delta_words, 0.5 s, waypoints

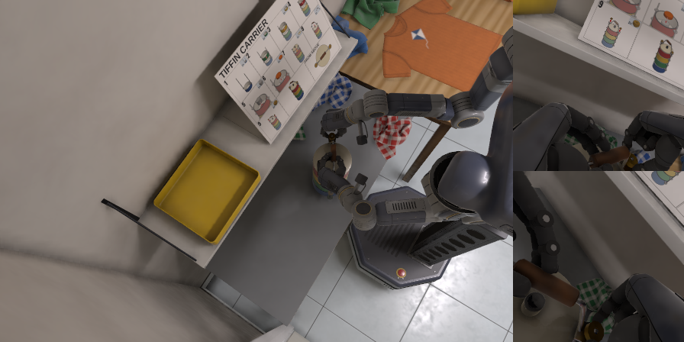R 102 1226 565, 0 100 0, -99 0 15, 8, tips 13 30 124, 15 62 125, 7 45 63, -10 42 56, -22 41 51. L 99 1181 464, 21 47 86, 97 0 -24, 11, tips 16 -34 124, 24 -61 125, 6 -59 125, -10 -43 56, -22 -42 51. Base. Camera 1484, -12 93 34, 99 13 0

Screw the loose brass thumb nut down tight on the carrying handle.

R up 1 near 1 cw 34 close 8t506516495i502485495m500500500r500501499l500500499 L right 0 tipaway 0 close 11t501482493i499508498m500510496r500500500l501501501 B500500500
